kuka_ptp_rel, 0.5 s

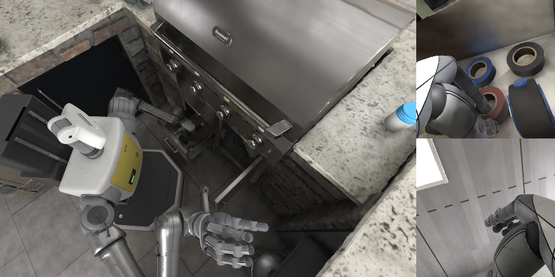R joints 67 61 -20 131 147 73 -92, 593 -243 970, 91 -3 42, -41 -30 86, 104, tips 9 -10 133, 25 112 135, 7 113 135, -11 113 131. L joints -33 44 -12 117 38 -42 -4, 280 412 31, -12 -3 -99, -93 34 11, 1, tips 16 -37 134, 18 -60 136, 7 -49 67, -11 -46 60. Torso joints 311. Camera 523 -249 1395, -6 42 -90, 100 6 -4

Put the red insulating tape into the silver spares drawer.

L: PTP_REL {A1 0.60, A2 -0.40, A3 -0.58, A4 -1.47, A5 0.08, A6 0.77, A7 -0.60}
L: GRIP(0.0)
L: SET_thumb({thumb_x -1.0, thumb_y 0.2, thumb_z 0.1})
L: SET_index({index_x -0.3, index_y -0.9, index_z 1.0})
